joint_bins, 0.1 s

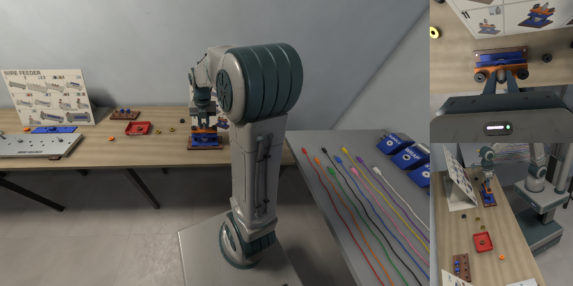R joints -2 11 -2 105 0 64 18, 502 -2 119, 0 0 -100, -31 -95 0, 21. Torso joints 344. Camera -1 123 555, 64 -23 -73, -33 -94 0

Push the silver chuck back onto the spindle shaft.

128 127 128 127 128 129 128 0 128
